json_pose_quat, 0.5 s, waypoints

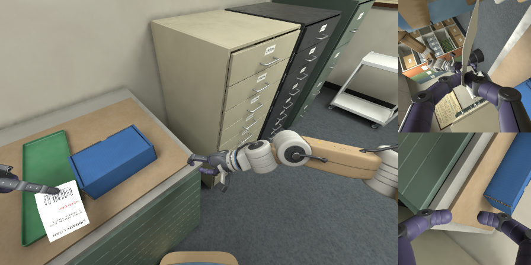R 393 17 70, 25 74 -62, 1 64 77, 29, tips 0 -23 130, 0 23 131. L 256 346 189, -4 -94 -34, 31 31 -90, 0, tips 0 6 145, 0 -6 146. Base. Head 0 46. Camera 96 2 553, 70 0 -72, 0 -100 0
{"right": {"position": [0.393, 0.017, 0.070], "rotation": [0.112, 0.058, 0.899, 0.419], "gripper": 0.029, "thumb": [0.000, -0.023, 0.130], "index": [0.000, 0.023, 0.131]}, "left": {"position": [0.256, 0.346, 0.189], "rotation": [0.073, 0.140, 0.806, -0.570], "gripper": 0.000, "thumb": [0.000, 0.006, 0.145], "index": [0.000, -0.006, 0.146]}, "base": [0.000, 0.000, 0.000], "head": [-0.001, 0.800]}

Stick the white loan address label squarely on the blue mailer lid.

{"right": {"gripper": 0.030}, "left": {"position": [0.380, 0.350, 0.210], "rotation": [0.157, 0.105, 0.798, -0.573], "thumb": [0.000, -0.003, 0.140], "index": [0.000, 0.008, 0.139]}, "head": [-0.004, 0.798]}
